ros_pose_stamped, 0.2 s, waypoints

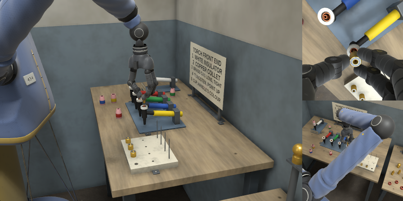R 632 -41 166, 2 -1 -100, 92 -40 2, 7, tips 0 -15 177, 15 16 177, -15 13 178. Base. Camera 731 -1221 611, -5 93 -37, 100 4 -2
pose: {position: {x: 0.6320, y: -0.0408, z: 0.1664}, orientation: {x: 0.836, y: 0.549, z: 0.006, w: 0.011}}
gripper: {position: 0.0073}
thumb: {thumb_x: 0.0000, thumb_y: -0.0152, thumb_z: 0.1766}
index: {index_x: 0.0152, index_y: 0.0164, index_z: 0.1774}
middle: {middle_x: -0.0152, middle_y: 0.0128, middle_z: 0.1783}
base: {forward: 0.0000, left: 0.0000, turn_left: 0.000}

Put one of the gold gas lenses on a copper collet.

pose: {position: {x: 0.6311, y: -0.0411, z: 0.1491}, orientation: {x: 0.836, y: 0.549, z: 0.008, w: 0.014}}
gripper: {position: 0.0000}
thumb: {thumb_x: 0.0000, thumb_y: -0.0057, thumb_z: 0.1730}
index: {index_x: 0.0152, index_y: 0.0077, index_z: 0.1740}
middle: {middle_x: -0.0152, middle_y: 0.0065, middle_z: 0.1761}
